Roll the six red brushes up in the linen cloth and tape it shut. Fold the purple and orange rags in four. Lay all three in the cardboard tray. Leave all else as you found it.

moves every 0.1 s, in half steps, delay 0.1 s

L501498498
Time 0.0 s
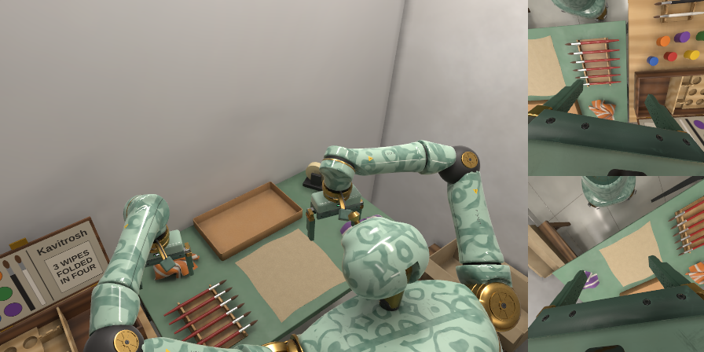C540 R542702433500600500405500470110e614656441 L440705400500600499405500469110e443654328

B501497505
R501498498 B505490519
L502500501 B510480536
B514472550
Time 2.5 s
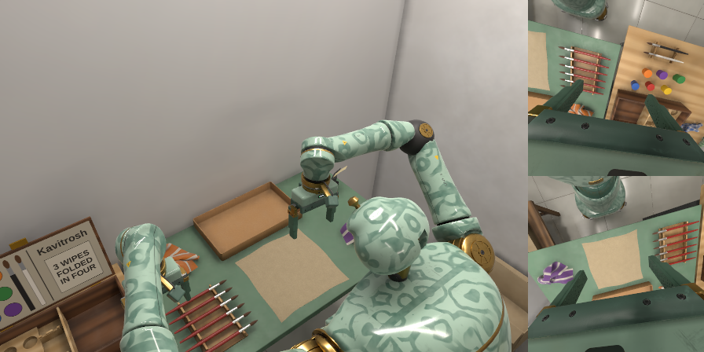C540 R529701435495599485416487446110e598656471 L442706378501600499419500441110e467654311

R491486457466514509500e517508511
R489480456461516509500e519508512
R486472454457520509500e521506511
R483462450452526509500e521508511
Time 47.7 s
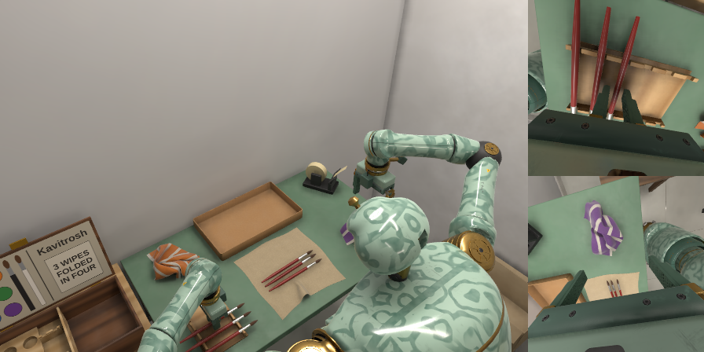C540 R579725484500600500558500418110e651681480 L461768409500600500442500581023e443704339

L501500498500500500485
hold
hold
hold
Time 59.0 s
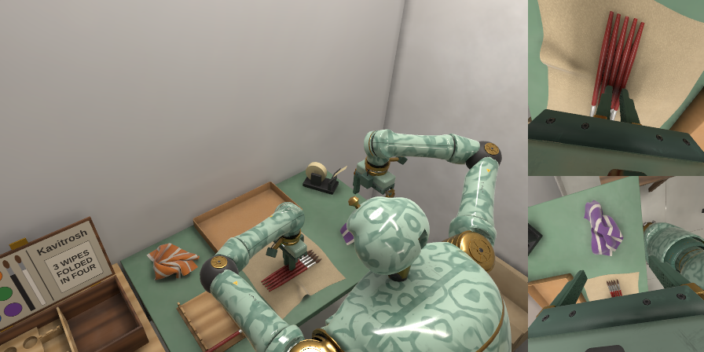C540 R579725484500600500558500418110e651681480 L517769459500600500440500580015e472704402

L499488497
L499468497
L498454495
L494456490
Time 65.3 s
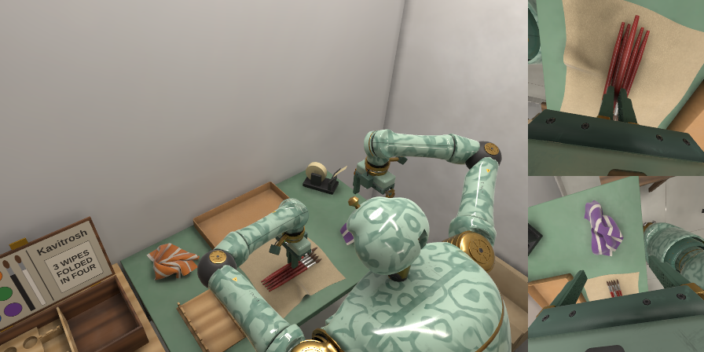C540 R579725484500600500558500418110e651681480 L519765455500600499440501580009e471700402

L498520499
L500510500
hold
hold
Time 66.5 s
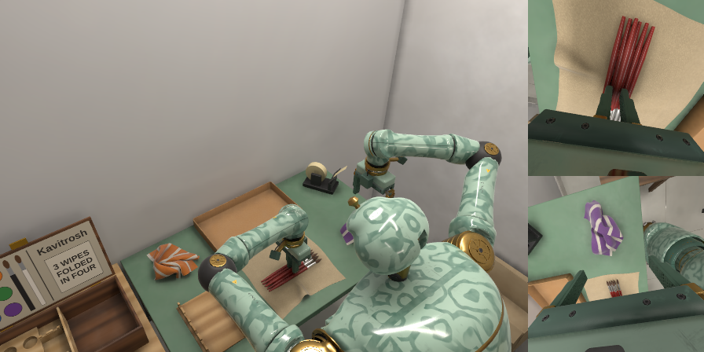C540 R579725484500600500558500418110e651681480 L519766455500600500440500580015e471700401

R484514483 L499468484
R473524470500500500487 L497480476500500500503
R463532463 L496490469
R459536458500500500488 L498496465
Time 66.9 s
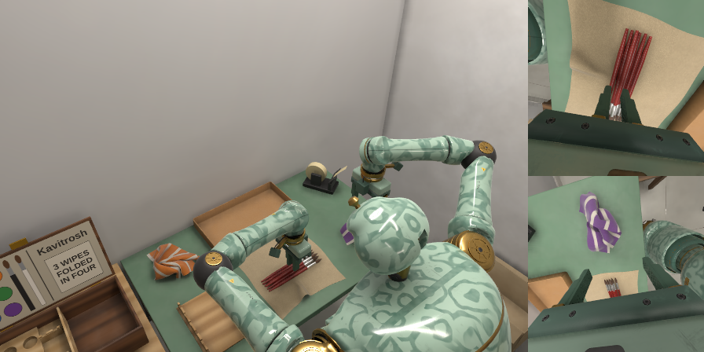C540 R574730478500600500558500418091e646681482 L519761451500600501440500580018e468696399

R460538456 L497500462
R460538456500500500489 L497500462498502499504
R458538455 L497500462
R458538455499500502488 L496500464
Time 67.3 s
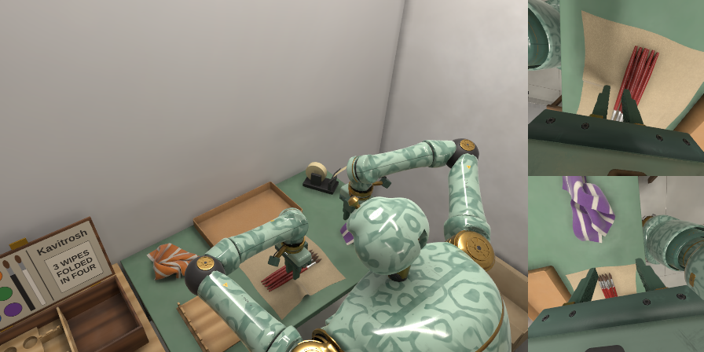C540 R565739469501600500558500418068e634682486 L518761443500600500441500581022e464695394

R460538456 L498500465
R460538456499500502488 L498498465499502502504
R458538455 L497498462
R457540457500500500488 L497500462
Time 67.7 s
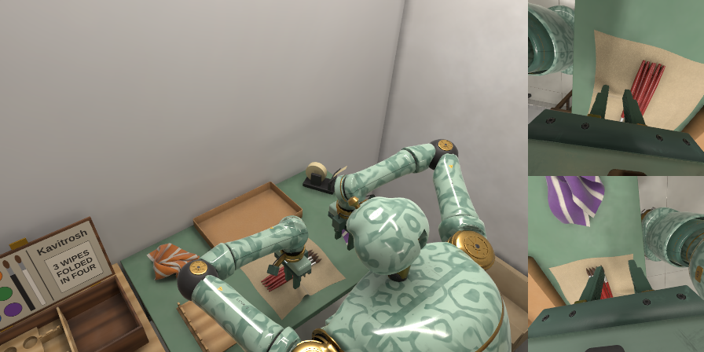C540 R555748459500600500558500418044e621684488 L518761435500600500442500581026e461694390

R459538458 L496500464
R465538464499500502496 L497502471
R475538471 L499508479
R486538479 L501514489500500500503
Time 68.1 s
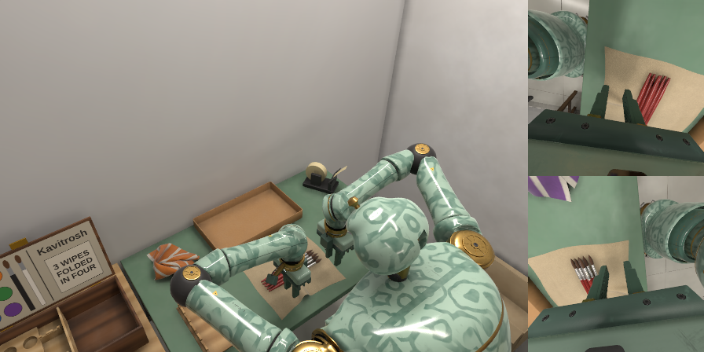C540 R548756451500600500558499418028e609688488 L517762429500600500442500581026e458694387

R491538486502500501500 L502516496e498520499
R493538487 L501518498
R493538487 L501518498
R496530491 L500514500
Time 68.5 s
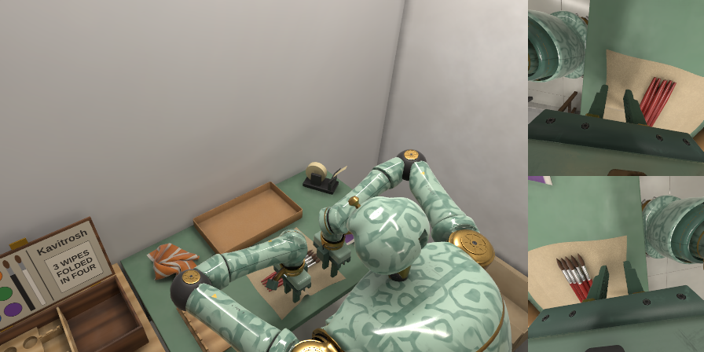C540 R546765448500600500558500418028e604693488 L517766428500600500442500581029e458698387

R500514496 L500506500
hold
hold
hold
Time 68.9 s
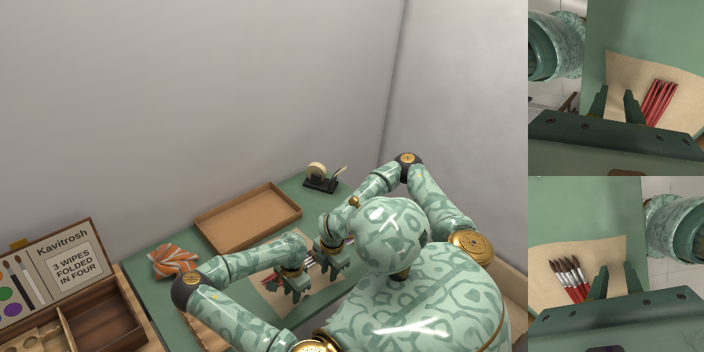C540 R546767447500600500558500418028e604695488 L517767428500600500442500581029e458699387

R500510500 L500510500
R500520500 L500520500
R500520500 L500522500
R499516502 L500516500
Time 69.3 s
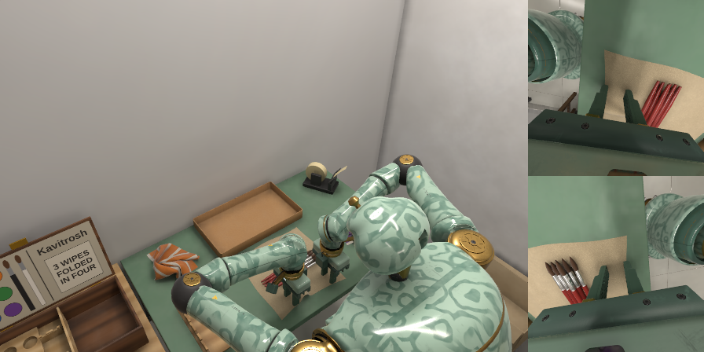C540 R546770448500600500558500418028e603697488 L517771428500600500442500581029e458701387

R500512500 L500510500
R500508500 L500508500
L501504498500500500497
L501504498500500500509
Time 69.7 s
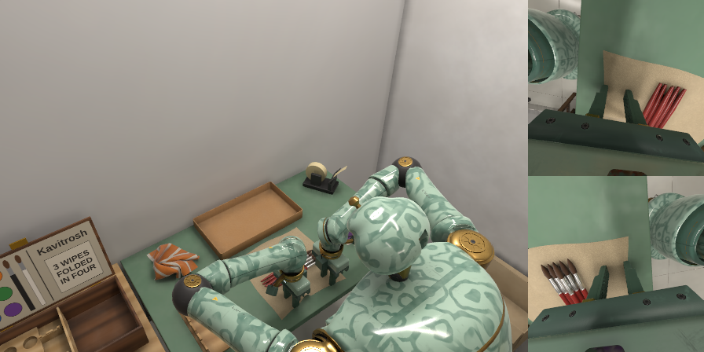C540 R546772448500600500558500418028e603699488 L517772428500600500442500581026e458702387

L500504500
hold
hold
hold
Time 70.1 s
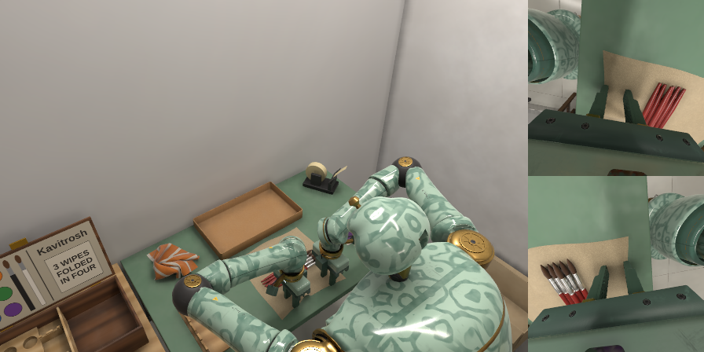C540 R546772448500600500558500418028e603699488 L517772428500600500442500581028e458702387

hold
hold
hold
hold
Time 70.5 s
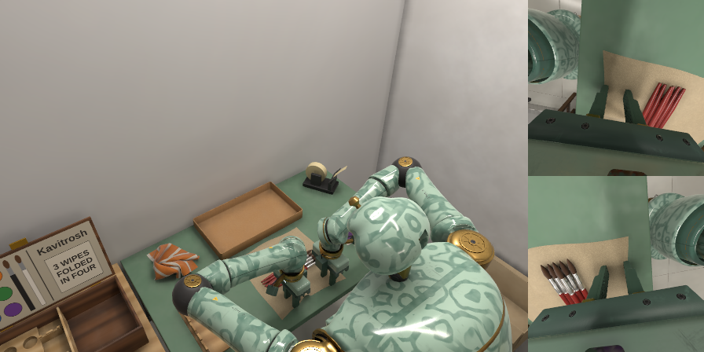C540 R546772448500600500558500418028e603699488 L517772428500600500442500581028e458702387

hold
hold
hold
hold
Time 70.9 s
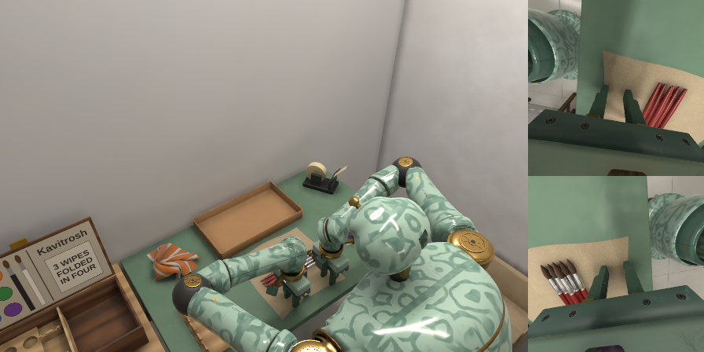C540 R546772448500600500558500418028e603699488 L517772428500600500442500581028e458702387

hold
hold
hold
hold
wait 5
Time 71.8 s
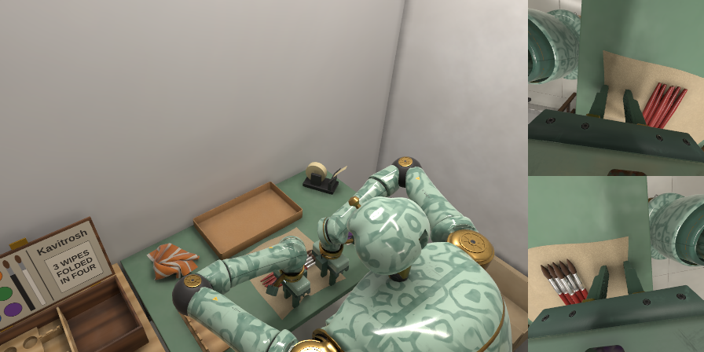C540 R546772448500600500558500418028e603699488 L517772428500600500442500581028e458702387

R500502500500500500495 L499504502500500500495
R499502502500500500490 L498504504500500500490
R496502503
R497502505500500500497 L496504503500500500497
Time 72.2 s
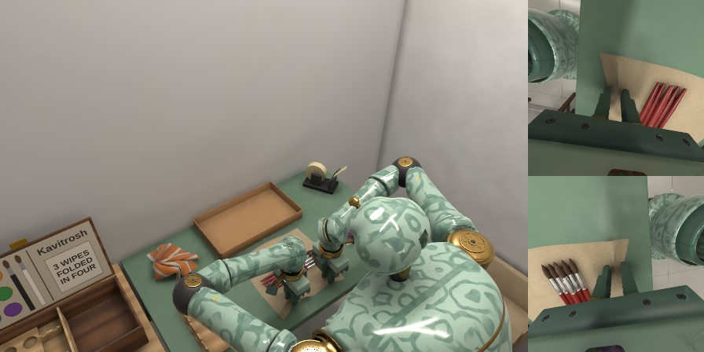C540 R545772448500600500558500418018e603699488 L517772429500600500442500581018e458702388

R497502505 L495504504
R497502505500500500496 L495504504500500500496
hold
R498502504500500500497 L496502503502500501497
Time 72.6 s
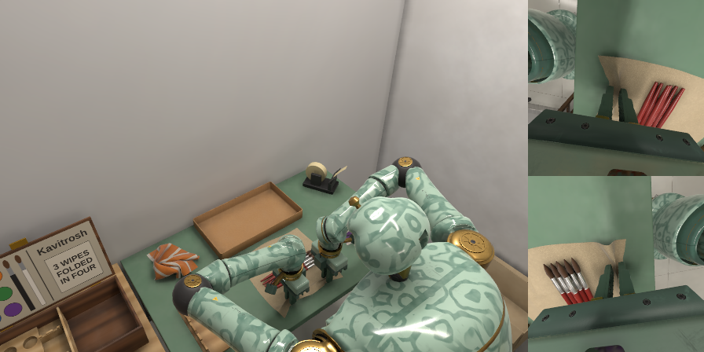C540 R545772449500600500558500419011e603699488 L516772430500600500442500581011e458702388

R497502505 L495502504
R497502505500500500497 L498502504500500500497
R498502504 L498502504
R498502504502500501505 L498502504500500500505
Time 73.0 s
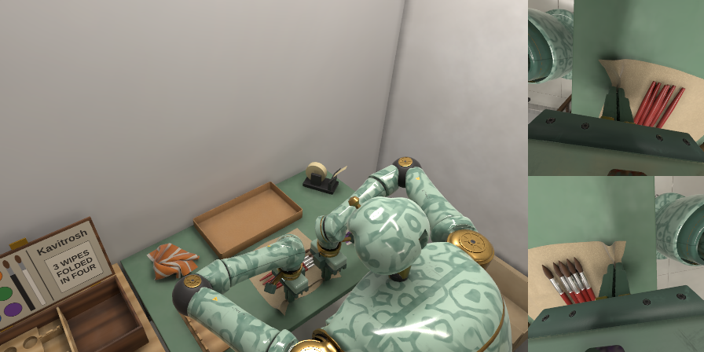C540 R544772450500600500558499419002e603699488 L516772430500600500442500581002e458702388

hold
R500502500500500500500
R500502500500500500495 L498502499500500500495
hold
